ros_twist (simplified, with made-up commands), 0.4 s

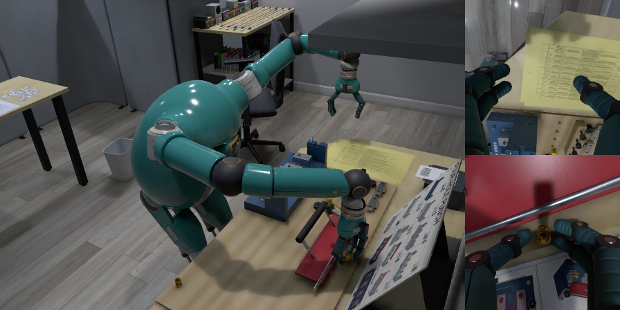R 658 -194 30, -1 -1 -100, 30 95 -1, 27, tips 0 -23 145, 12 22 146, -12 21 147. L 427 404 144, 0 -1 -100, 100 7 0, 75, tips 0 46 145, 12 -46 146, -12 -46 146. Base. Camera 886 -1003 852, -50 70 -52, 84 54 -7

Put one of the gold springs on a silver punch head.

right_twist: {linear: {x: 0.000, y: 0.000, z: 0.000}, angular: {x: 0.00, y: 0.00, z: 0.00}}
right_gripper: {position: 0.018}
right_thumb: {thumb_x: 0.000, thumb_y: 0.011, thumb_z: 0.000}
right_index: {index_x: 0.000, index_y: -0.014, index_z: 0.000}
right_middle: {middle_x: 0.000, middle_y: -0.013, middle_z: 0.000}
left_twist: {linear: {x: 0.000, y: 0.000, z: 0.000}, angular: {x: 0.00, y: 0.00, z: 0.00}}
left_gripper: {position: 0.075}
left_thumb: {thumb_x: 0.000, thumb_y: 0.000, thumb_z: 0.000}
left_index: {index_x: 0.000, index_y: 0.000, index_z: 0.000}
left_middle: {middle_x: 0.000, middle_y: 0.000, middle_z: 0.000}
cmd_vel: {linear: {x: 0.000, y: 0.000}, angular: {z: 0.000}}
